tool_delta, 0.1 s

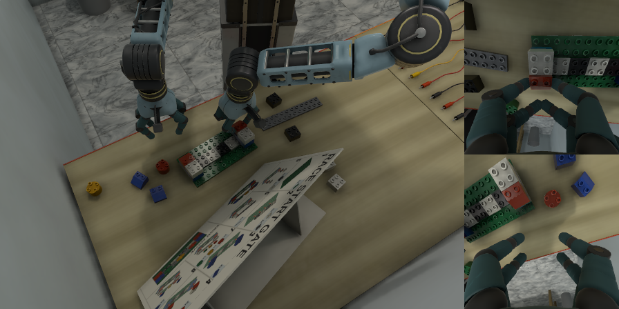R -163 710 466, 0 100 0, -98 0 -18, 50, tips 18 -33 131, 19 33 131, -19 33 131, -19 -33 131. L 9 741 505, -7 99 13, -80 2 -60, 25, tips 19 19 131, 19 -22 131, -19 -5 126, -19 6 126. Base. Camera 792, 0 88 48, 100 0 0

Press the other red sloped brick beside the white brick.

R500500500500500500499i500500500m500499500r500500500 L501500509500500500485t500481493i500530486m500512493r500487493
